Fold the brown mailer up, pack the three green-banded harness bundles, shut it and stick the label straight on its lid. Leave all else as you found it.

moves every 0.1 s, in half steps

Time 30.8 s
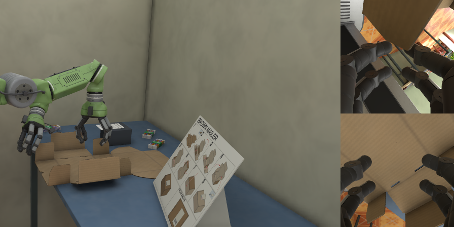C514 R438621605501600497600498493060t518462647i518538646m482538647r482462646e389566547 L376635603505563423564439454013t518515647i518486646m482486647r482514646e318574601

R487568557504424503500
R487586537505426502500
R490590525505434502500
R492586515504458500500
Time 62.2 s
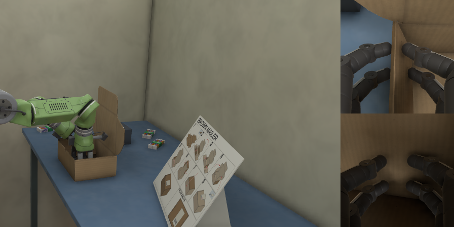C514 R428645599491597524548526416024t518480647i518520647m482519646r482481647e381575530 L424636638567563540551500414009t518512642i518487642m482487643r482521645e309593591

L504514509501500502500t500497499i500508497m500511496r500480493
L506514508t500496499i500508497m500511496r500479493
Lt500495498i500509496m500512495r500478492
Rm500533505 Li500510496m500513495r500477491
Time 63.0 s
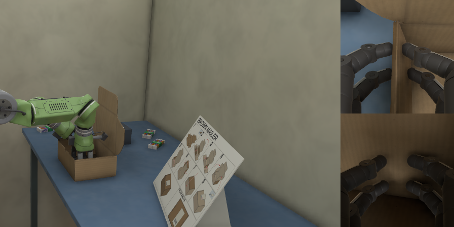C514 R428645599491597524548526416024t518480647i518520647m482519646r482481647e381575530 L424636638567563540551500414007t518511642i518489642m482489642r482520644e309593591

Ri500516503 Lt500491496i500515494m500518492r500472488
L507516506t500490495i500516493m500519491r500471487
L507524506t500489495i500516492r500470487
L506532504t500491496i500514494m500517493r500473489
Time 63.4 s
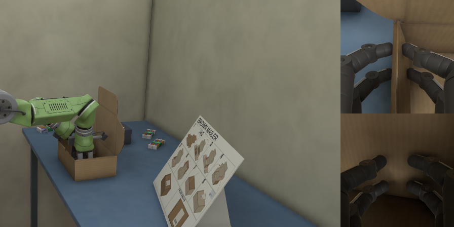C514 R428645599491597524548526416024t518480647i518520647m482519646r482481647e381575530 L424637638567562540551500414006t518511642i518489642m482489642r482519644e309593591

Rm500533504 L506542504t500494497i500511495m500514494r500478491
L506550504t500496499i500509497m500512496r500480493
L506556504t500498499i500507497m500510496r500485494
L504558503t500499500i500506498m500509497r500490497
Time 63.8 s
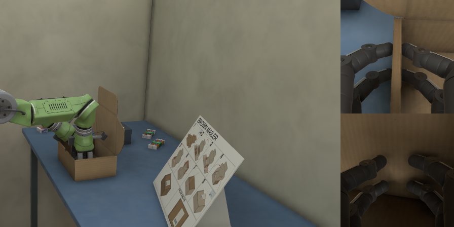C514 R428645599491597525548526416025t518480647i518521647m482520646r482481647e381575530 L424639638567562540551500414005t519510642i518489641m482489642r482509641e310594591

Ri500514503 L504562503i500505498m500508497r500494498
Rm500532504 L504564503t500500501i500505499m500508498r500495499
L504562503i500505499m500508497
L502562504i500505499m500508497r500496499
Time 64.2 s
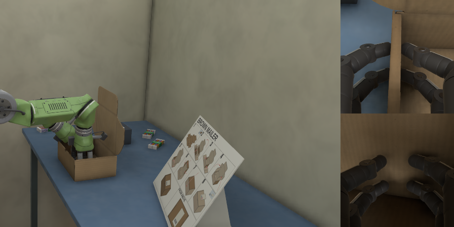C514 R428645599491596525549526417025t518480647i518521647m482520646r482481647e382575531 L424641638565565539551501414007t519510642i518487642m482488643r482509641e311594592

Ri500513503 L503564505t500502500i500503499m500506498r500498500
Rm500531504 L503566505t500504501i500501500m500503499r500501501
Ri500512503 L503568505t500509504i500492504m500494504r500510505
L502570508t500506504i500495505m500495504r500512506
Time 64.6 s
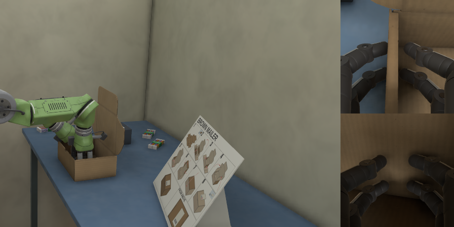C514 R428645599491596525549526417025t518480647i518522647m482520646r482481647e382575531 L424641637566566537550499413015t519515644i518483644m482484644r482510643e312593592

Li500496504m500496504r500509504
Ri500511503 L494570512r500503501
hold
Rm500532505 Li500505499m500505499
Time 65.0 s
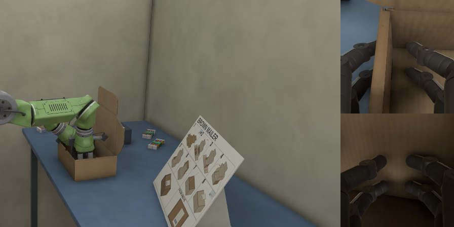C514 R429645598491596525548526416022t518480647i518518646m482517645r482481647e381575530 L427643637564565540552500415026t519518647i518476649m482476649r482520646e313594592

Li500506499m500506498
Ri500515504 Li500506498m500506498
R503504505498500501500m500534505 L503506505498500501500i500507498m500507498r500497501 B500500500
Ri500516504 Lm500507498r500496501
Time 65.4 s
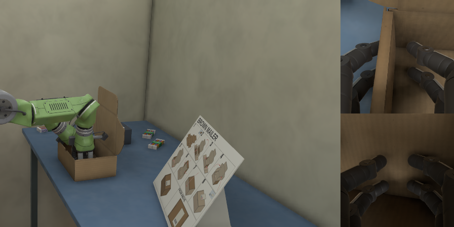C514 R429644599490596524548526416029t518480647i518525649m482525648r482481647e381575530 L426643637561568541555502416022t519518647i518480648m482480648r482521647e314594592

Li500506498m500507497
Ri500506501m500524502 Lr500498500
R499516494i500504500m500521502 L498508501502506495500i500504498r500500499
R498526490500498500500i500502500m500519502 L495522503501508493500r500501500
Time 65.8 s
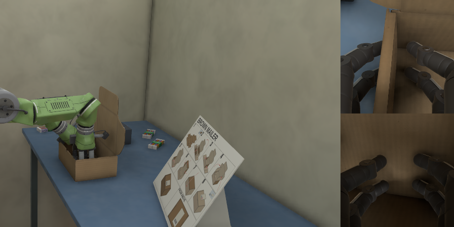C514 R429644600490596524547526416032t518480647i518528649m482527648r482481647e382574531 L427643638562566542554502416021t519518647i518482647m482481647r482517646e314594592

R494544483499496503500i500500499m500518502 L484548508503512488500r500501500
R491552480498494505500i500499500m500517503 L477560508502514486500
Ri500501500m500519504 L476564509
R492542493i500506502 Lm500507498r500502501
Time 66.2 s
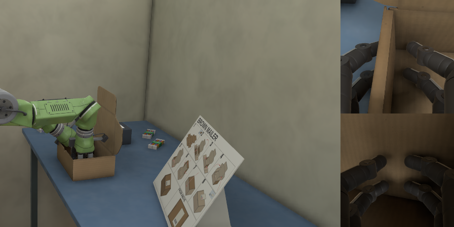C514 R428646597488596524549527417020t518480647i518516645m482515644r482481647e382575530 L425643638566562543554501416022t519518647i518480647m482479647r482515644e312595592

Ri500509503 Li500506498
Ri500510504m500530507 Li500506498m500508498r500506503
Ri500512505m500532507 Li500506498r500508504
Ri500513505m500533507 Li500506498m500508498r500509505
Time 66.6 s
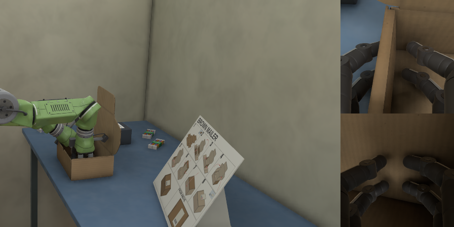C514 R428646598488596524549527417019t518480647i518515644m482514644r482481647e383575531 L425644639567561542553500415022t519518647i518481646m482480647r482513643e311595592

Ri500514505m500534507 Lm500509498r500510506
Ri500516505m500535507 Li500506498r500512506
Ri500517506 Lm500509498r500513507
Ri500518505m500536506 L491552500t500504500i500503499m500506498r500518507
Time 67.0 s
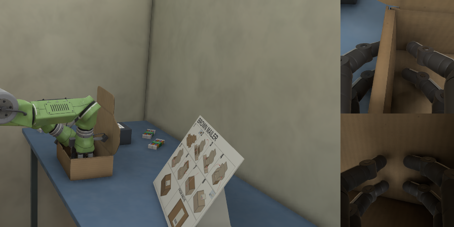C514 R428646598488596524549527417019t518480647i518515645m482514645r482481647e382575531 L425644639568561542552500415022t519518647i518481646m482480647r482513644e311595592

Rm500536506 L491538500t500510500i500496499m500499498r500526506
Ri500519506m500537506 L491522500t500510500i500493499m500496498r500531505
Ri500520506 L491502500i500492500m500495499r500535505
Ri500522506m500538505 L493480499497510499500i500493501m500494500r500537504
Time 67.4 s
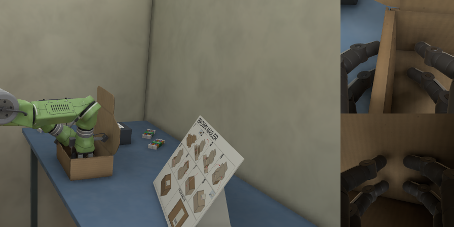C514 R428646598488596524549527417019t518480647i518515645m482514644r482481647e382575530 L425643639568561542552500415039t519529647i518474646m482476645r482527647e310595591

Ri500523506m500539505 L493458499m500495501r500533502
R498536492i500524506m500540505 L494436501
R498526486i500527507m500542506 L486420507496514502500m500498501r500491499
R494518483i500529507m500543506 L477410513495520504500t500508500i500492500m500492501r500488499
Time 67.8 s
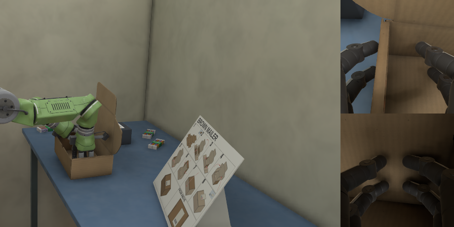C514 R429645598488596524549527417024t518480647i518520647m482520647r482481647e382574530 L423630639570558542550501413043t519529647i518470647m482469647r482546648e306594590

R490508485i500529506 L472410524t500509500i500490500m500492500r500489499
R489490496i500521502m500533501 L471432532491510509500i500492500m500493500r500496499
R492470497i500513500m500524500 L461450563485502516500
R496446497i500501499m500512500 L446470592480498527500i500499500
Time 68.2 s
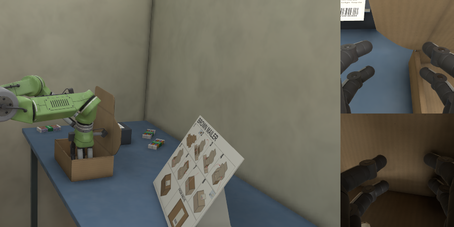C514 R428640598487597523549526417045t518480647i518541650m482552649r482481647e381573530 L415618649567566533545498411060t519538647i518462647m482462647r482539647e306589590

R499422498i500484497m500488500 L435488611476496534500
R496410497502498499500i500480497m500473499 L428498618475494536500
R499398494502492495500i500484497m500471497e498468496 L425504622474494539500e540480543
R504390489503480488500i500491498m500480497e498486496 L428504623474492539500e568458596
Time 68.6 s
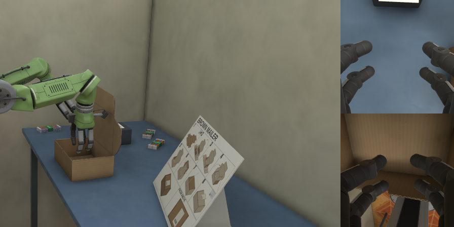C514 R428621597489596524553526419026t518480647i518522647m482527648r482481647e380567528 L400618672548585522549494413060t519538647i518462647m482462647r482539647e317583601

R512390479505458473500e493502490 L430506622475492541500
R519398466505436460500t500497500i500501500m500498499r500497500 L430504624476492542500
R528410456503418450500 L429506620478492542500
R531418450499412447500 L431502617479490541500
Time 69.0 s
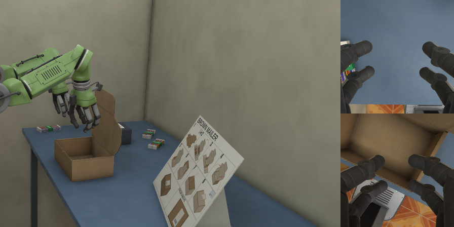C514 R433601591506596527588507454028t518478647i518522647m482522647r482478647e377567525 L384620697521598506555493417060t519538647i518462647m482462647r482539647e329571625

R531432448494416450500 L435504606482490537500
R531442450490422451500 L442504596486492535500
R533446449486420451500 L452506580487494533500
R535446448481416451500 L465504565490494529500
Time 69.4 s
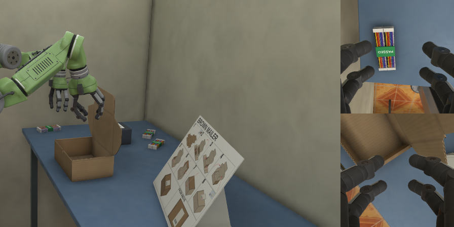C514 R439589582521593529597477502029t518477647i518522647m482522647r482478647e375569521 L373621714500600495560496420060t519538647i518462647m482462647r482539647e337555649

R534446446477414451500 L479500539494496520500
R531448450472414451500 L491498513
R530450451469414453500
R529452453466414452500
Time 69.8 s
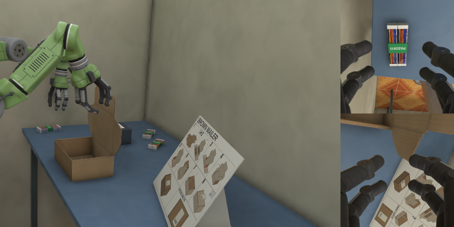C514 R448577571536588531558453566029t518477647i518522647m482522647r482478647e376572519 L369621720491599492562499422060t519538647i518462647m482462647r482539647e340548656

R527454458462416454500
R526458461459416455500
R523464465458418458500
R519470471456418459500
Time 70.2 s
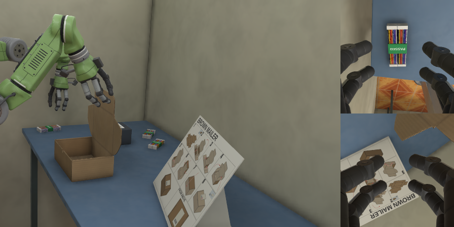C514 R453570565544584531503464593029t518477647i518522647m482522647r482478647e380574519 L370621720491599492562499422060t519538647i518462647m482462647r482539647e340549656

R516472473453418458500
R513476476452420461500e510500498 Le503514501
R509482482451420461500e504496498
R507488486449420462500
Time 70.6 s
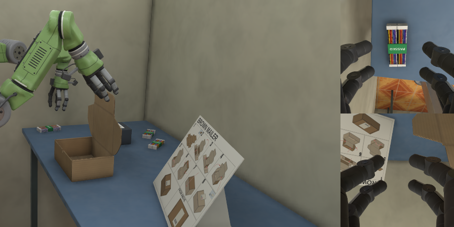C514 R456565561551580532438508578029t518477647i518522647m482522647r482478647e382574518 L370621719491599492562499421060t519538647i518462647m482462647r482539647e340551656

R506492488447420463500e506504499
R504492489448422465500e504502500
R503494492446422466500e505504502 Le503498501
R503494492446420466500
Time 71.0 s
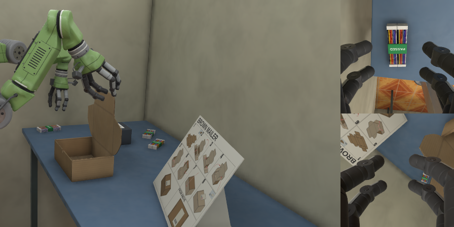C514 R457563559553579531415547525029t518477647i518522647m482522647r482478647e383575518 L370621720491599492562499422060t519538647i518462647m482462647r482539647e340551656

R501494493447422468500e506498499
R501496493450426469500 Le503500505
R499498494458440476500e503500501
R500498496470456483500 Le504504503
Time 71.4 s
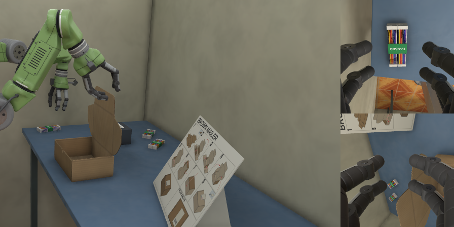C514 R458562559554578531428562468029t518477647i518522647m482522647r482478647e384576519 L370621720491599492562499422060t519538647i518462647m482462647r482539647e340550656

R498498496485476492500e500496500
hold
R499498498
hold
hold
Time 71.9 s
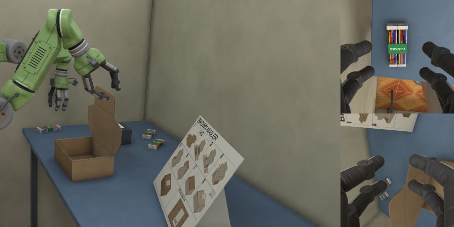C514 R458562559553578532432562461029t518477647i518522647m482522647r482478647e384576518 L370621720491599492562499422060t519538647i518462647m482462647r482539647e340550656

R498500496500500500500
hold
L497496495
L497494493
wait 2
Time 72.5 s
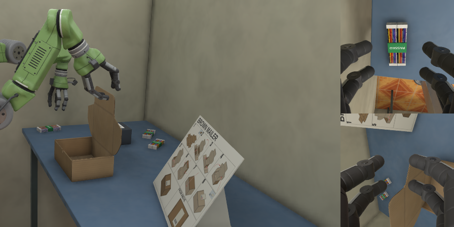C514 R458562559553578532432562461029t518477647i518522647m482522647r482478647e384576518 L369621719491599492562499422060t519538647i518462647m482462647r482539647e339551655

hold
L491518491499498503500
L482538482499496503500
L473560475499494503500e487550482
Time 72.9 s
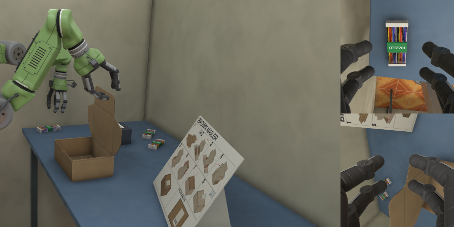C514 R458562559553578532432562461029t518477647i518522647m482522647r482478647e384576518 L368624718490599491563499422060t519538647i518462647m482462647r482539647e339553655

L470568474
L473578475499496503500
L480574481
L487566486
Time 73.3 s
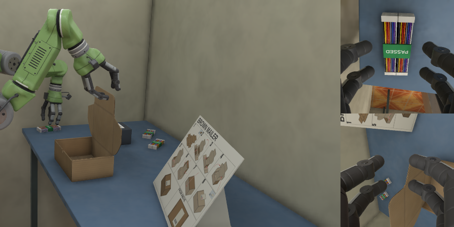C514 R458562559553578532432562461029t518477647i518522647m482522647r482478647e384576518 L363638714489599490565500424060t519538647i518462647m482462647r482539647e336563651

L491548491t500497500i500503500m500503500r500497500
L496524495t500491500i500508500m500508500r500492500
Lt500488500i500512500m500512500r500488500
Lt500488500i500512500m500512500r500488500
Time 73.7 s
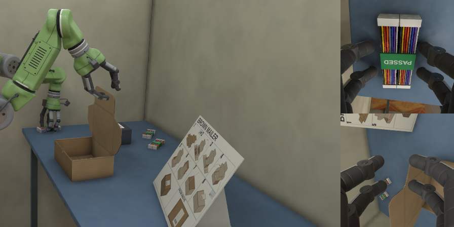C514 R458562559553578532432562461029t518477647i518522647m482522647r482478647e384576518 L362646713489599491565500424048t519530647i518466647m482468647r482533647e336565651

Lt500487500i500512500m500513500r500488500
Lt500497500i500505500m500505500
L498502496t500494498i500508498m500508497r500493498
Lt500489496i500516495m500517494r500485495
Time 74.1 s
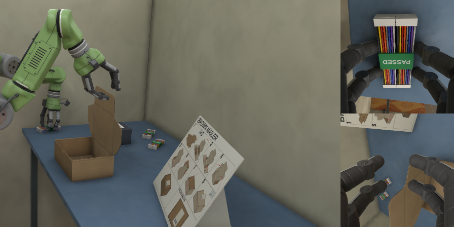C514 R458562558553578532432562461029t518477647i518522647m482522647r482478647e384576519 L362646713489599491565500424039t519526648i518471647m482472648r482527648e336565651

R499498498 Lt500485494i500522493m500523492r500479492
Lm500522493
L498496496r500480493
L498472496i500520494
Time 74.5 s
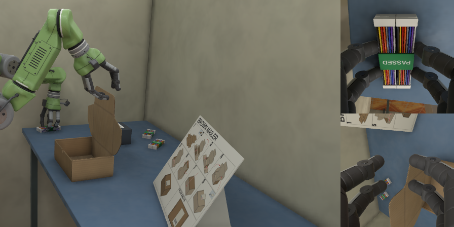C514 R458562559553578532432562461029t518477647i518522647m482522647r482478647e384576518 L362646712489599491565500424037t519525646i518472646m482473647r482526647e336565651

L500440496500502500500
L502400495499510498500
L505378487498520496500
L515374466497544493500e497478470
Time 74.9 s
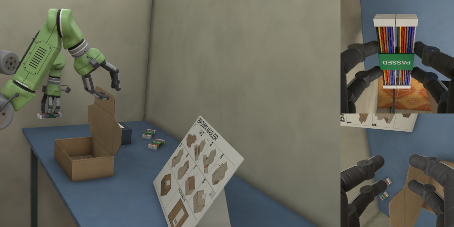C514 R458562559553578532432562461029t518477647i518522647m482522647r482478647e384576518 L363626711490599492557499418037t519525646i518472646m482473647r482526647e334561648

L528394438496568491500
L546426410496582491500
L558456388496586491500
L563478377496588491500
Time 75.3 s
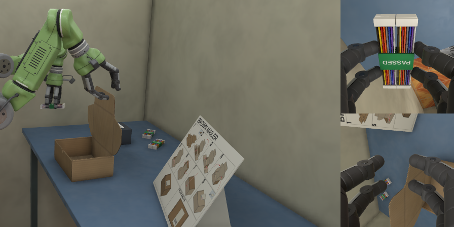C514 R458562559553578532432562461029t518477647i518522647m482522647r482478647e384576518 L373612693494600495504496400037t519525646i518472646m482473647r482526647e334562635

L564486374498590490500
L564490374498588490500
L563492377498588492500
L562494378498588492500e499510438
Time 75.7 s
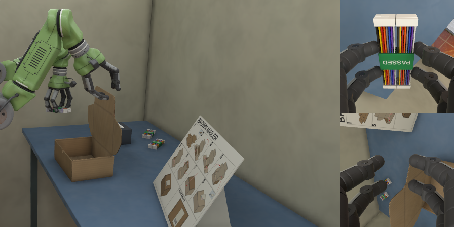C514 R458562558553578532432562461029t518477647i518522647m482522647r482478647e384576518 L386610668498600499444498417037t519525646i518472646m482473647r482526647e334567619

L563494377501590493500e499508443
L564494379501588493500
L564498379502588495500
L563502381504588494500
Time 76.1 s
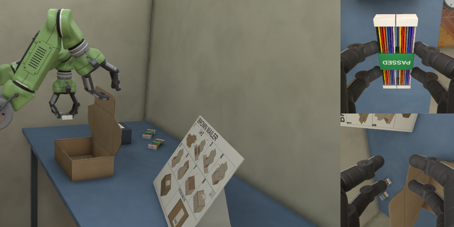C514 R458562558553578532432562461029t518477647i518522647m482522647r482478647e384576518 L398610648501600501409502458037t519525646i518472646m482473647r482526647e335569608

L564508383506590493500
L565514385506588495500
Re500498500 L565518389507588497500e531530468
L566522391507586497500
